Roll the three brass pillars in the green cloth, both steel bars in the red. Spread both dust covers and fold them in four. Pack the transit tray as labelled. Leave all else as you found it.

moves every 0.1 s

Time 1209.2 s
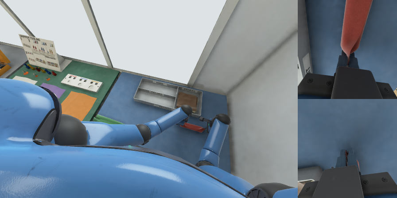C560 R611718308500600499471499404007e566652242 L559718322500600500471500404007e492642283

B500502500
B500502500
B500502500
B500503500
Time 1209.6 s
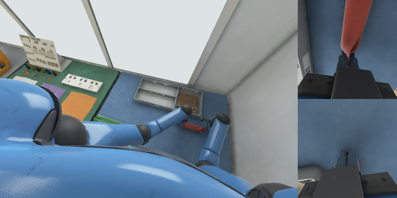C560 R611718308500600499471499404007e566652242 L559718322500600500471500404007e492642283

B500503500
B500503500
B500503500
B500504500
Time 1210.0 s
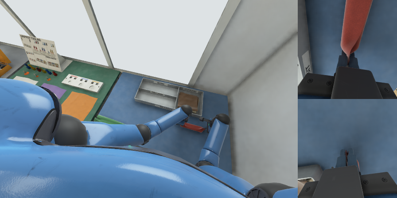C560 R611718308500600499471499404007e566652242 L559718322500600500471500404007e492642283

B500504500
B500505500
B500505500
B500505500
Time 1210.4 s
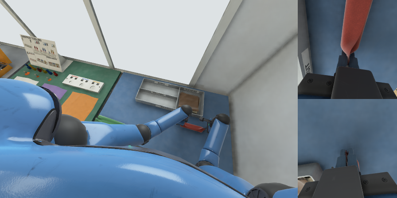C560 R611718308500600499471499404007e566652242 L559718322500600500471500404007e492642283

B500504500
B500505500
B500505500
B500505500
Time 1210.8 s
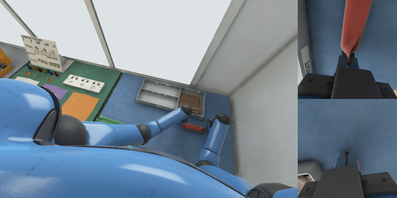C560 R610718308500600499471499404007e566652242 L559718322500600500471500404007e492642283

B500505500
B500506500
B500506500
B501505500
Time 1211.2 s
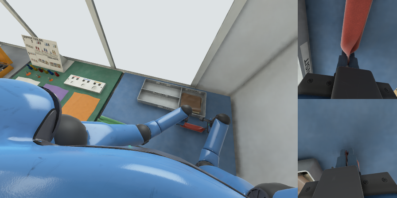C560 R611718308500600499471499404007e566652242 L559718322500600500471500404007e492642283

B501505500
B500505500
B499505500
B500505500
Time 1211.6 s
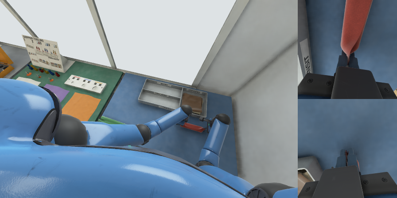C560 R610718308500600499471499404007e566652242 L559718322500600500471500404007e492642282

R501498499 B500505500
B500505500
B500505500
B500504500
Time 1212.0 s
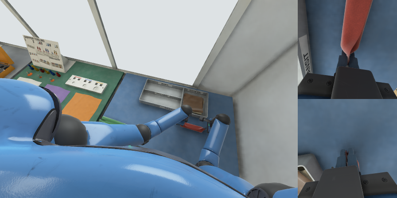C560 R611718308500600499471499404007e566652242 L559718322500600500471500404007e492642283

B500504500
B500504500
B500504500
B500503500
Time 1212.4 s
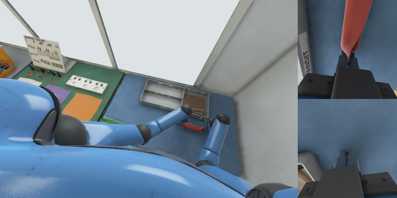C560 R611718308500600499471499404007e566652242 L559718322500600500471500404007e492642283

B500503500
hold
B500502500
hold
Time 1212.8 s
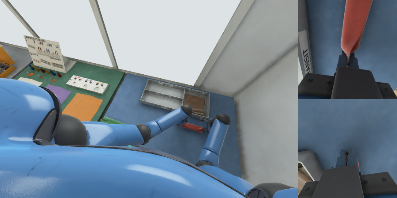C560 R611718308500600499471499404007e566652242 L559718322500600500471500404007e492642283

B500502500
hold
hold
hold
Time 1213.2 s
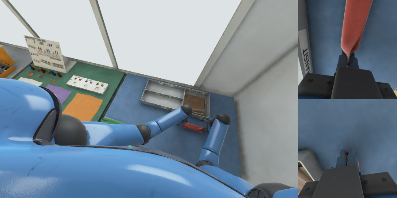C560 R611718308500600499471499404007e566652242 L559718322500600500471500404007e492642283

hold
B500501500
hold
B500502500
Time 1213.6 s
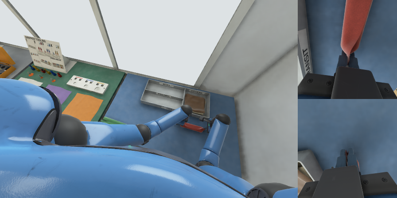C560 R610718308499600499471499404007e566652242 L559718322500600500471500404007e492642283

hold
B500503500
B500503500
B500503500
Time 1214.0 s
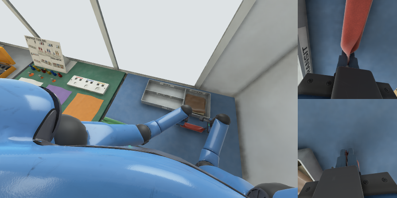C560 R611718308500600499471499404007e566652242 L559718322500600500471500404007e492642283

B500503500
B500504500
B500505500
B500505500
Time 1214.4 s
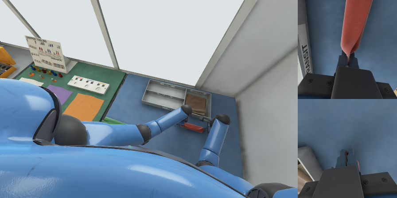C560 R610718308499600499471499404007e566652242 L559718322500600500471500404007e492642283

B500505500
B500505500
B500505500
B500505500
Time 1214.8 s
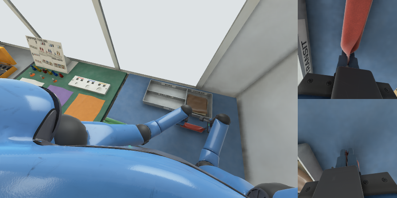C560 R611718308500600499471499404007e566652242 L559718322500600500471500404007e492642283

B501505500
B501505500
B500505500
B499506500
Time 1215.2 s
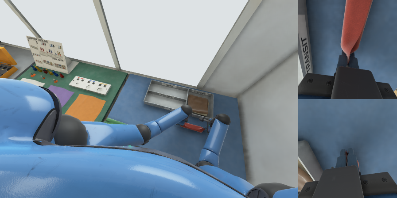C560 R611718308500600499471499404007e566652242 L559718322500600500471500404007e492642282

B500506500
B500505500
B500504500
B500504500
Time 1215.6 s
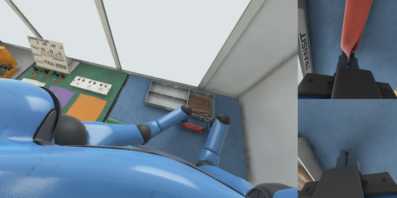C560 R611718308500600499471499404007e567652242 L559718322500600500471500404007e492642283

B500504500
B500504500
B500504500
B500503500
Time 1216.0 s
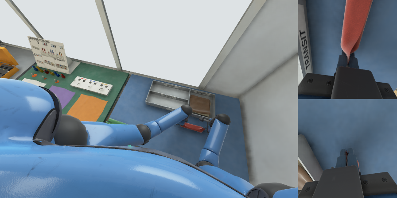C560 R611718308500600499471499404007e566652242 L559718322500600500471500404007e492642283

B500503500
hold
B500502500
hold
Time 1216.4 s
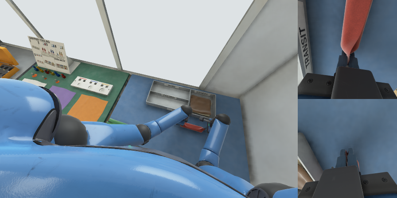C560 R611718308500600499471499404007e566652242 L559718322500600500471500404007e492642283

hold
hold
hold
R498499500
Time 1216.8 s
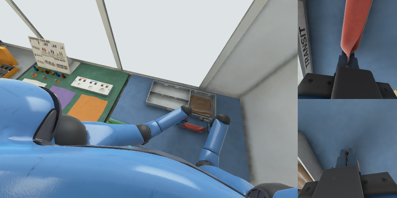C560 R610718308500600499471499404007e566652242 L559718322500600500471500404007e492642283

R497497501 L497497501
R495495503501500500500 L493495503501500500500
R492493504 L491493504
R489491505502500499500 L488491506501500499500
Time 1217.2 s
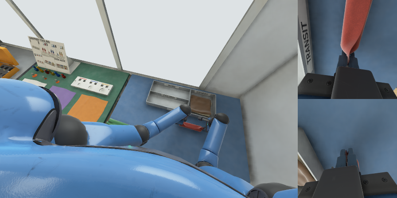C560 R607717309500600501471500404007e565652241 L557716324500600501471501404007e490643282

R487489506 L486490507502500499500
R486488507502500499500 L485490507
R486488508502500499500 L485489507502500500500
R485488507502501499500 L485488508503500499500
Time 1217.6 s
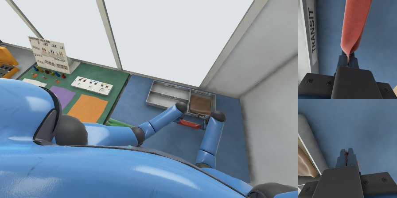C560 R601712312501600503472504404007e563653240 L550712327501600504471504404007e484646280

R485488507502501499500 L484489507
R485488507502500500500 L485489507502500500500
R485488508502500500500 L485489508502500500500
R485488508502500499500 L485489508502500500500
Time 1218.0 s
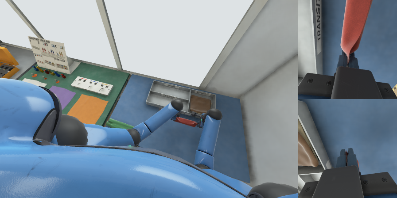C560 R595708316502600506471507405007e562653239 L544708331502600507471507405007e479648279

R485488508503500499500 L484489508502500499500
R485488509503500499500 L484488509503500499500
R485487509503500499500 L484488509503500500500
R484487510503501499500 L484488510503500500500
